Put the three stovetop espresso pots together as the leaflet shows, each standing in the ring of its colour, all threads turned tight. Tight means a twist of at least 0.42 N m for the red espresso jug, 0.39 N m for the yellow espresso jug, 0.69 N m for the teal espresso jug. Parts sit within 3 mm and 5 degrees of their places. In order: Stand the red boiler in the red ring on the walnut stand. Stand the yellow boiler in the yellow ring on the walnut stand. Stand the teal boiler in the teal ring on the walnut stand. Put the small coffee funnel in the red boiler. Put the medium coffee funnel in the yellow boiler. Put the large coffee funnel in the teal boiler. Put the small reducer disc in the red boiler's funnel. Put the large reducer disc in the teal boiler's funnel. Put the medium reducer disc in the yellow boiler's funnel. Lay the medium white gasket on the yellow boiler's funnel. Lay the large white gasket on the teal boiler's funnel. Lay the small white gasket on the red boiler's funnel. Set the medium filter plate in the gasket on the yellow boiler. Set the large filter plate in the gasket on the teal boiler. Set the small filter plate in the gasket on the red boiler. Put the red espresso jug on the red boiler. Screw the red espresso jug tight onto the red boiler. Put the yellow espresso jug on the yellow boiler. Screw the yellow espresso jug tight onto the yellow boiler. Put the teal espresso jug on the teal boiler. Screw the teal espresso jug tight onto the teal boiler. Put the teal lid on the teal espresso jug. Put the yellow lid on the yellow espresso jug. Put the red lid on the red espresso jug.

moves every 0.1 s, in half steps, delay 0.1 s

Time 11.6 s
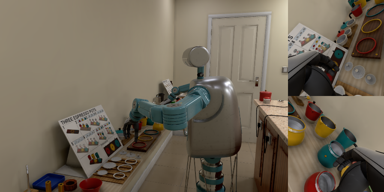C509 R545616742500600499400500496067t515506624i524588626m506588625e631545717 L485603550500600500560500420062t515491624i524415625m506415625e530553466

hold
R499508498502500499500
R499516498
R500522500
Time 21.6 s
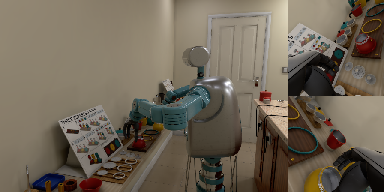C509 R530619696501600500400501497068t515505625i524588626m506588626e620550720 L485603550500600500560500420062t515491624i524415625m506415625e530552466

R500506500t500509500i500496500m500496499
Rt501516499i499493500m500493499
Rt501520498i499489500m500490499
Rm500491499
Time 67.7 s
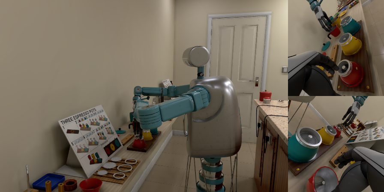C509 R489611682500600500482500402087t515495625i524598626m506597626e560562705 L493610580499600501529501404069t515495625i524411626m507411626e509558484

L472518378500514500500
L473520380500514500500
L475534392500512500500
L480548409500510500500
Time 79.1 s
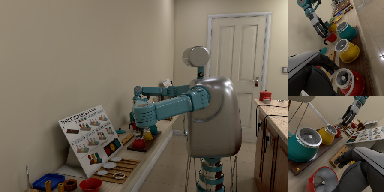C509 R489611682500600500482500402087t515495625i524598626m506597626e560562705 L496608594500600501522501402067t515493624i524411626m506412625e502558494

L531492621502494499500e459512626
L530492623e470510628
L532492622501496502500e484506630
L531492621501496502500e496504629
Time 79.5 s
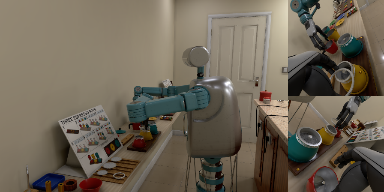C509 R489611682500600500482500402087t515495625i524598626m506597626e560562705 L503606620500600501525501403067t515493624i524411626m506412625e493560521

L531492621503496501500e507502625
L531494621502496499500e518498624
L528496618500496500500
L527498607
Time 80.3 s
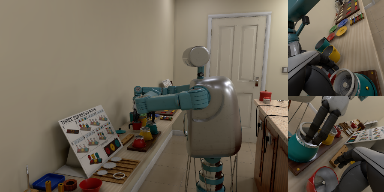C509 R489611682500600500482500402087t515495625i524598626m506597626e560562705 L515606661500600501530501405067t515493624i524411626m506412625e501560567

hold
hold
hold
hold
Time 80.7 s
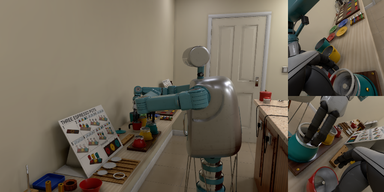C509 R489611682500600500482500402087t515495625i524598626m506597626e560562705 L515606662500600501530501405067t515493624i524411626m506412625e501561567

hold
hold
L497508499
L497514497
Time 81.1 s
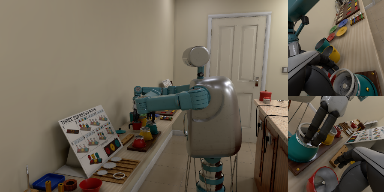C509 R489611682500600500482500402087t515495625i524598626m506597626e560562705 L515606662500600501530501405067t515493624i524411626m506412625e501561567

L499516496
L499514498t499500500
L500510500t500502500i500499500m500499500
Lt500505500i500496500m500496500
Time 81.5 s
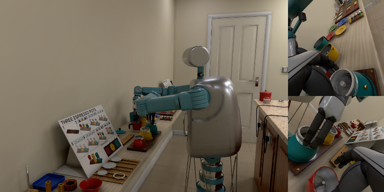C509 R489611682500600500482500402087t515495625i524598626m506597626e560562705 L514610661500600501530501405067t515494624i524411626m506412625e501563567

L500502500t500507500i500495500m500494500
L500502500m500494500
hold
hold
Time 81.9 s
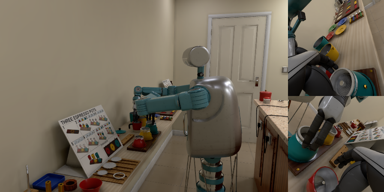C509 R489611682500600500482500402087t515495625i524598626m506597626e560562705 L514610661500600501530501405079t515500624i524406626m507406625e502563567

hold
L500480500t500497500i500501500m500503500
L497462492t500492500i500507500m500509500
L488464455500504500500t500499500i500499500m500501500e473474456
L478480412500510500500t500499500i500500499m499500500
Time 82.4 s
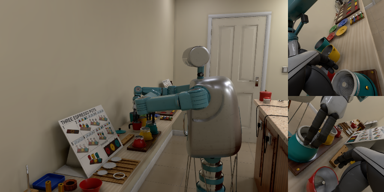C509 R489611682500600500482500402087t515495625i524598626m506597626e560562705 L514606661500600501530501405074t515498624i524408626m507409625e501561566

L471496385500512500500t500497500i500502500m500504500
L468508378500514500500i500504500m500505500
L469512375497514499500t500496500i500505500m500505500
L469514375497514499500t500496500i500504500m500503500e495498370
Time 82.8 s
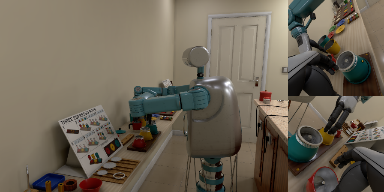C509 R489611682500600500482500402087t515495625i524598626m506597626e560563705 L508604639499600502522502402068t515494624i524411626m506413625e493561544

L468514373499514498500i500504500m500502500e507494363
L468514373499514498500t500499500i500499500
L469516375497514499500t500499500i500501500
L467514376498514501500i500501500
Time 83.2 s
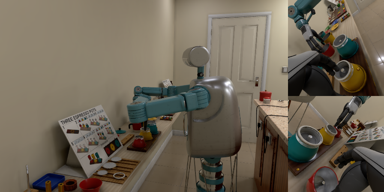C509 R489611682500600500482500402087t515495625i524598626m506597626e560562705 L501607612500600502512502401061t515491624i524415626m506416625e494560515

L467514376500514500500
L468514373499514498500
L468514373497514499500
L467516376497514499500
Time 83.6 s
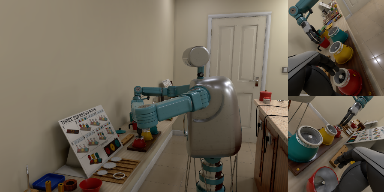C509 R489611682500600500482500402087t515495625i524598626m506597626e560562705 L493610582500600502500502400060t515491624i524415626m506416625e509558484

L467514376500514500500
L467514376500514500500
L467514376497514499500
L467514376497514499500
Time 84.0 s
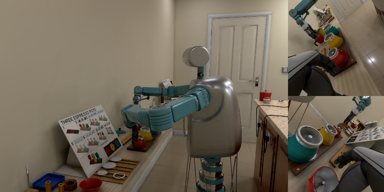C509 R489611682500600500482500402087t515495625i524598626m506597626e560562705 L487613558500600502491502400060t515491624i524415626m506416625e519556473

L467514376498514501500
L470514377498514501500
L468514378498514501500
L468516378498514501500
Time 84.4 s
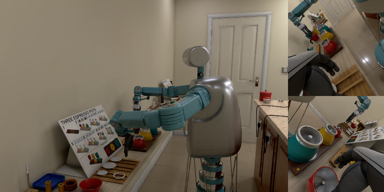C509 R489611682500600500482500402087t515495625i524598626m506597626e560562705 L480616531500600502481502402060t515491624i524415626m506416625e528553467

L469520381500514500500e496498501
L472526393498512501500
L481534430498508501500
L493538469497504499500
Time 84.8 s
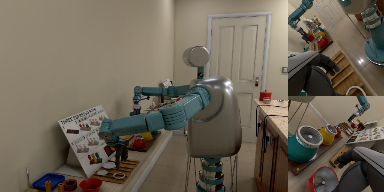C509 R489611682500600500482500402087t515495625i524598626m506597626e560562705 L473620506500600503472503404060t515491624i524415626m506416625e528553467

L497526492
hold
L500502500
hold
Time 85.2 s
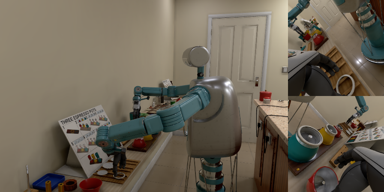C509 R489611682500600500482500402087t515495625i524598626m506597626e560562705 L472625502501600502470502405060t515491624i524415626m506416625e526555468

L500502500
L501512502498500501500
L501522502
L501526502
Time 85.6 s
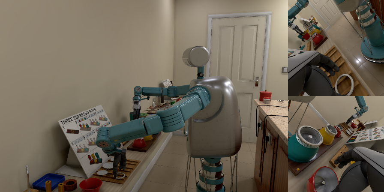C509 R489611682500600500482500402087t515495625i524598626m506597626e560562705 L472627502500600501470501404060t515491624i524415626m506416625e526555468

L500524500t500498500i500502500m500503500
L500516500t500495500i500504500m500505500
Li500504500m500505500
Lt500496500i500505500m500504500
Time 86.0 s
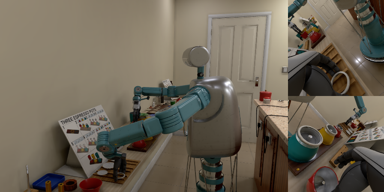C509 R489611682500600500482500402087t515495625i524598626m506597626e560562705 L472631502500600501470501405054t515488624i524418626m506419625e525557469

L500500500t500499500i500501500m500501500
hold
Lt500499500m500501500
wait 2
L500496500i500501500
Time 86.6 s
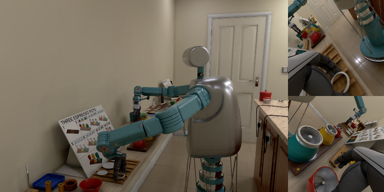C509 R489611682500600500482500402087t515495625i524598626m506597626e560562705 L472631502500600501470501405051t515486625i524420626m506421626e525557469

L501480502t500499500
L502464510500498500500
L510458545500492500500m500501500
L519462587500484500500
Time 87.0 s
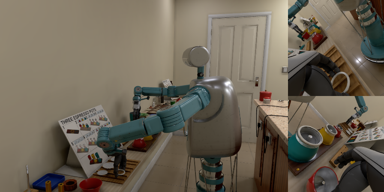C509 R489611682500600500482500402087t515495625i524598626m506597626e560562705 L473626504500600501472501404050t515486625i524421626m506421626e526555468

L523470611500480500500
L527478620500478500500t500498500
L528482622502478499500
L528480624503478501500i500501500m500501500e481500511
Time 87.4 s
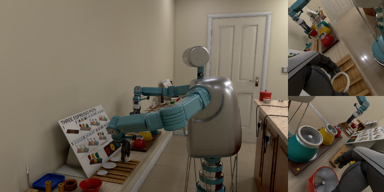C509 R489611682500600500482500402087t515495625i524598626m506597626e560562705 L479619531500600500488500401049t515485625i524421626m506422626e528554467

L526480625503478501500e471502519
L526480625502478499500e461510527
L528482624502478499500m500501500e450510538
L528482624502476499500i500501500
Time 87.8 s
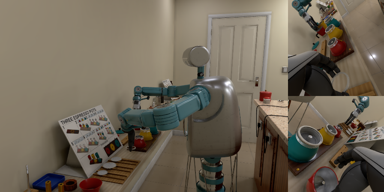C509 R489611682500600500482500402087t515495625i524598626m506597626e560562705 L484616555500600500503500400048t515485625i524421626m506422626e522554471

L528480622502476499500t500499500
L528482622502478499500m500501500
L526484618501478502500
L523490611500478500500
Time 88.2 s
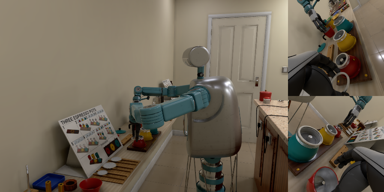C509 R489611682500600500482500402087t515495625i524598626m506597626e560562705 L490612581500600500519500402047t515485625i524422626m506423626e509557484

L518500583502484499500m500501500
L512508551503490501500
L506508523503494501500
Lt500499500
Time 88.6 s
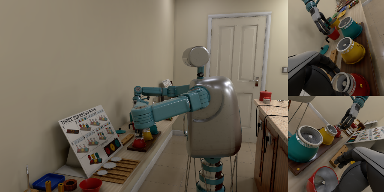C509 R489611682500600500482500402087t515495625i524598626m506597626e560562705 L494612597499600501529501404047t515484625i524422626m506423626e500562500

hold
hold
L500504500i500501500
L500510500
L500512500m500501500
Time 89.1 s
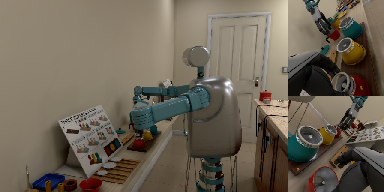C509 R489611682500600500482500402087t515495625i524598626m506597626e560562705 L494612597499600501530501405046t515484625i524422626m506423626e500562501

L502510499
L500508500t500501500i500498500m500499500
Lt500504500i500495500m500495500
L500502500t500506500i500493500m500493500
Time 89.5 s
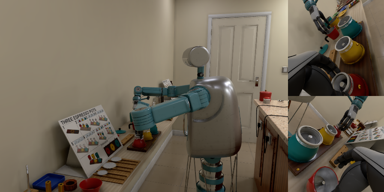C509 R489611682500600500482500402087t515495625i524598626m506597626e560562705 L494615597499600501530501405046t515484625i524423626m506423626e500564501

Lm500494500
hold
Lt500502500
hold
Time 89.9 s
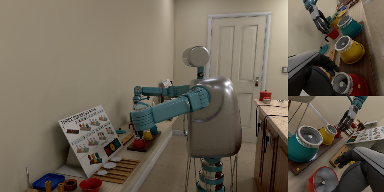C509 R489611682500600500482500402087t515495625i524598626m506597626e560562705 L494615597499600501530501405058t515490625i524416626m506416626e500564501

hold
L499482498
L495468493t500503500i500497500m500497500
L479470467500504500500e510470469
L462484437499510498500
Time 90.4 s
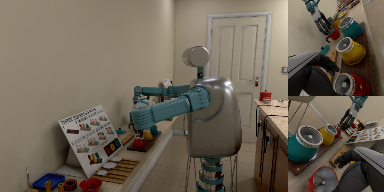C509 R489611682500600500482500402087t515495625i524598626m506597626e560562705 L494611597499600501530502405061t515491625i524415626m506416626e500562500

L448502415499512498500
L442516406500512500500
L441522402500514500500
L441522402500514500500
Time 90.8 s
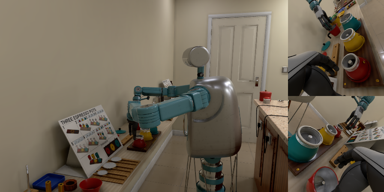C509 R489611682500600500482500402087t515495625i524598626m506597626e560562705 L484611580500600501522501402065t515493625i524413626m506413626e507558487

L441524402500514500500
L441526402500514500500
L445528409500512500500
L452534422498512501500e505502496
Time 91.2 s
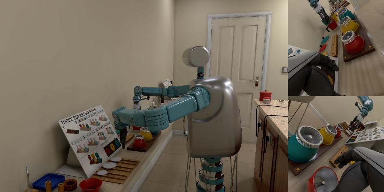C509 R489611682500600500482500402087t515495625i524598626m506597626e560562705 L469617556500600502511502401065t515493625i524413626m506413626e515558478

L469538452
L486536480
L498524494
hold
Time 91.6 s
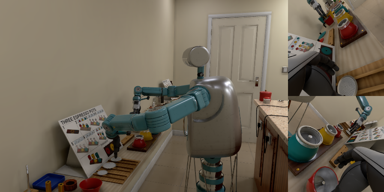C509 R489611682500600500482500402087t515495625i524598626m506597626e560562705 L464624548500600502507502400065t515493625i524413626m506413626e515559478

hold
hold
L503512501
L503524503
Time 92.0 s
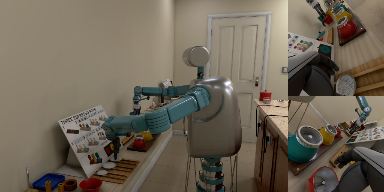C509 R489611682500600500482500402087t515495625i524598626m506597626e560562705 L464625548500600501507501400065t515493625i524413626m506413626e515559478

L503528501
L500524500t500498500i500502500m500503500
L500516500503502501500t500496500i500504500m500505500
Lm500505500
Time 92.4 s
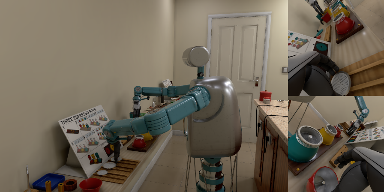C509 R489611682500600500482500402087t515495625i524598626m506597626e560562705 L464630548500600501506501400063t515493625i524414626m506415626e514561479

L500502500500500500500t500496500i500504500m500505500
Lt500496500i500504500m500505500
Lt500501500i500505500m500500499
Lt499500500i500499500m500501499
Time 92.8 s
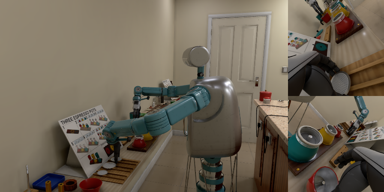C509 R489611682500600500482500402087t515495625i524598626m506597626e560562705 L464631548500600502506502400056t515490625i524419626m506419626e514562479

hold
Lt500499500
L500498500t500498500
L500482500
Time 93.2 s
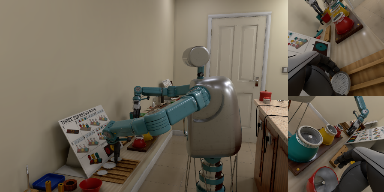C509 R489611682500600500482500402087t515495625i524598626m506597626e560562705 L464631548500600502506502400058t515491625i524418626m506419625e514562479

L501460504
L509436520500498500500
L520424542500496500500
L535438572500494500500t501499500
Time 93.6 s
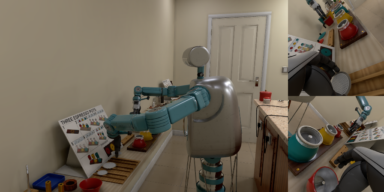C509 R489611682500600500482500402087t515495625i524598626m506597626e560562705 L465621551500600502507502400057t515491625i524418626m506419625e515559478

L547462598500492500500e476488522
L553478610500492500500e466492534
L556482612502490499500t500499500
L556484612501490497500
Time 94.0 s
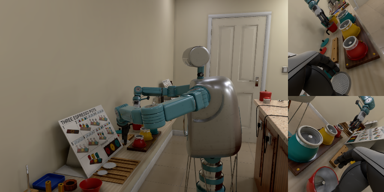C509 R489611682500600500482500402087t515495625i524598626m506597626e560562705 L476613572499600501513501401058t516491625i524418626m506419625e510556482

L556486612502490499500
L554486612500490500500
L555486610500490500500
L555486610502490499500e459504598
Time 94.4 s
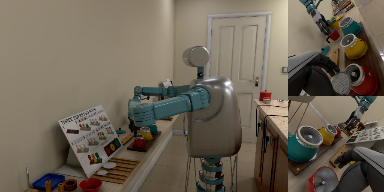C509 R489611682500600500482500402087t515495625i524598626m506597626e560562705 L488609596499600501520501402058t516491625i524418626m506419625e500558497

L553486610502490499500
L552488607502492499500t499499500
L549492599502492499500
L538502574500494500500
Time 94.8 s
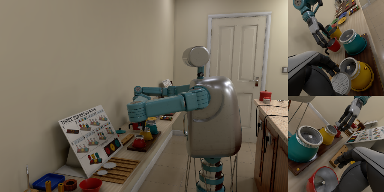C509 R489611682500600500482500402087t515495625i524598626m506597626e560562705 L500607619500600502526502404058t515491625i524418626m506419625e493560520

L523510545500496500500
L509510520
L502504506
hold
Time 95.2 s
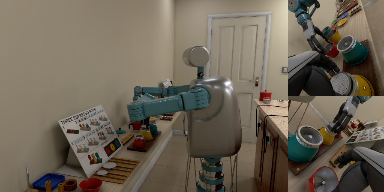C509 R489611682500600500482500402087t515495625i524598626m506597626e560562705 L504608628500600501529501404058t515491625i524418626m506419625e493562533

L500500500501500502500
Lt500499500
hold
hold
L500504500502500495500
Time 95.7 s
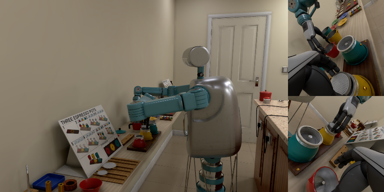C509 R489611682500600500482500402087t515495625i524598626m506597626e560562705 L504608628499600502529502404058t515491625i524418626m506419625e493562533

L498510501503500490500
L498514501501500491500
L500514500
L500510500
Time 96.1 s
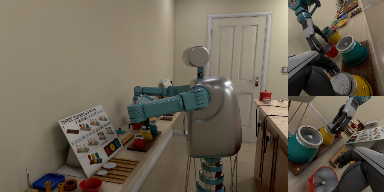C509 R489611682500600500482500402087t515495625i524598626m506597626e560562705 L504610628504600503529502404058t515491625i524418626m506419625e493564532

Lt500501500m500499500
Lt500502500i500498500m500498500
L500502500t500503500i500497500m500497500
Lt500503500i500497500m500497500
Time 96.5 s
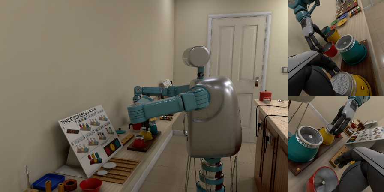C509 R489611682500600500482500402087t515495625i524598626m506597626e560562705 L504611628504600503529502404059t515492625i524417626m506418625e493564532

Lt500501500i500498500
Li500498500m500497500
Lm500497500
L500496500t500502500i500496500m500495500
L500480500t500505500i500494500m500494501e496482501
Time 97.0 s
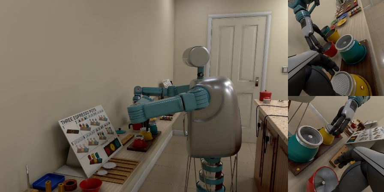C509 R489611682500600500482500402087t515495625i524598626m506597626e560562705 L504611628504600503529501404065t515494625i524414626m506414625e493565532

L497466491
L479474454500502500500m500497500
L461492416499504503500
L453506394499506503500
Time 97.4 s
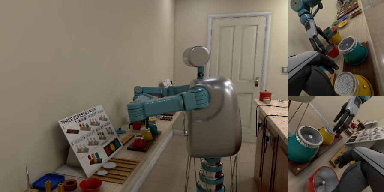C509 R489611682500600500482500402087t515495625i524598626m506597626e560562705 L502606624504600503529501404075t515498625i524408626m506408626e493561527

L451516388500506500500
L450520386500506500500e536490389
L448520387498506501500e542486399
L448520387498506501500e547488408
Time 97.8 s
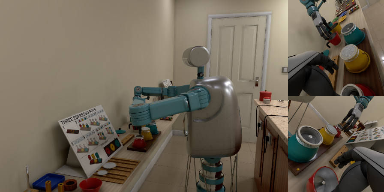C509 R489611682500600500482500402087t515495625i524598626m506597626e560562705 L491609600503600503524502403076t515498625i524408626m506408625e498559503

L451522388500506500500e551490418
L450522386499506503500
L448520387499506503500
L448520387498506501500
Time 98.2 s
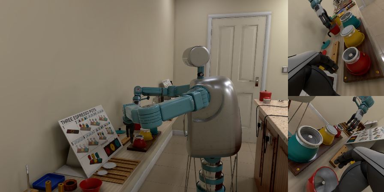C509 R489611682500600500482500402087t515495625i524598626m506597626e560562705 L480613576502600503520502402076t515498625i524408626m506408625e509557485

L448520387498506501500
L451520388499506503500
L451520388499506503500
L452524392499506503500
